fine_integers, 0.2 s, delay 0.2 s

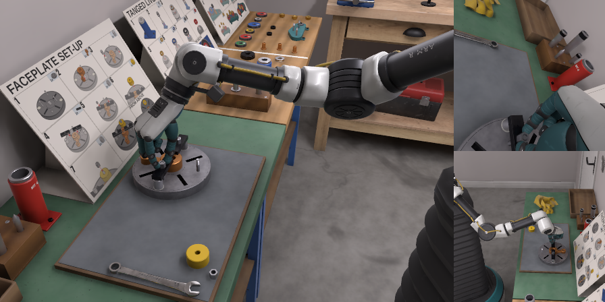R 522 -464 89, 0 0 -100, 88 47 0, 3, tips 15 34 125, 16 59 126, 7 44 74, -10 40 66, -21 39 60. Base. Camera 520 268 633, -15 -80 -58, -98 19 0
52213,-46431,8922,16120,26952,-14,261,1491,3373,12510,1576,5914,12631,664,4354,7430,-955,3994,6595,-2085,3945,5960,0,0,0

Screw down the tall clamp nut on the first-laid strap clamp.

52139,-46435,8895,21276,23164,-11,32,1662,4888,11974,1860,4338,12024,664,4358,7185,-955,4044,6345,-2085,3945,5759,2,-7,-1
